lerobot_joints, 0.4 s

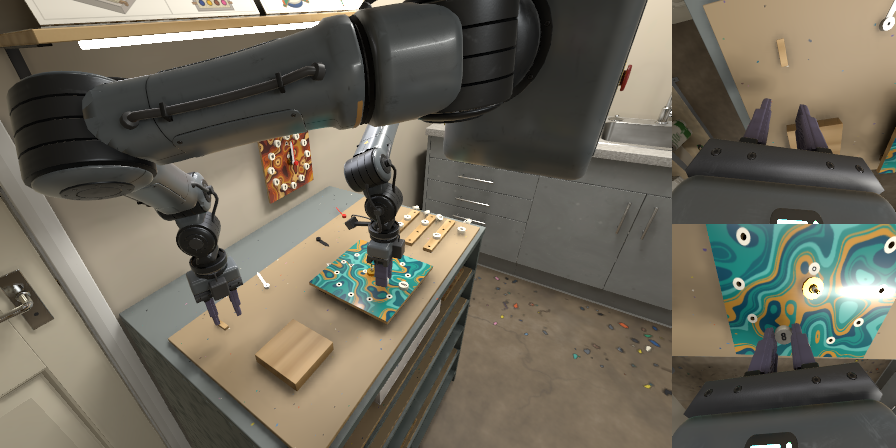R joints 68 -1 -115 103 -71 -27 2, 235 32 84, 0 0 -100, 21 -98 0, 23. L joints 84 50 -120 93 -55 -6 -69, 451 338 103, 0 0 -100, -36 -93 0, 36. Torso joints 766. Base. Camera -86 584 633, 55 -66 -52, -79 -61 -7
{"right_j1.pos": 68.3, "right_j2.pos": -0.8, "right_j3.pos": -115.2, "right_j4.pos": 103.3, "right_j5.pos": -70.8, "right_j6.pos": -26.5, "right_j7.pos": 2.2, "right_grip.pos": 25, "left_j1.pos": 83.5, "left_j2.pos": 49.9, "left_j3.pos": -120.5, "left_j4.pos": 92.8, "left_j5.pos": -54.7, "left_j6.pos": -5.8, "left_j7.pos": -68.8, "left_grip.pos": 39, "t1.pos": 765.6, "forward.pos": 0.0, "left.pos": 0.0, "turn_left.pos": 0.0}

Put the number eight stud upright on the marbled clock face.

{"right_j1.pos": 67.0, "right_j2.pos": -7.7, "right_j3.pos": -114.4, "right_j4.pos": 93.3, "right_j5.pos": -69.9, "right_j6.pos": -23.7, "right_j7.pos": 1.9, "right_grip.pos": 0, "left_j1.pos": 83.6, "left_j2.pos": 50.0, "left_j3.pos": -120.5, "left_j4.pos": 92.9, "left_j5.pos": -54.8, "left_j6.pos": -5.7, "left_j7.pos": -68.8, "left_grip.pos": 39, "t1.pos": 764.9, "forward.pos": 0.0, "left.pos": 0.1, "turn_left.pos": 0.0}
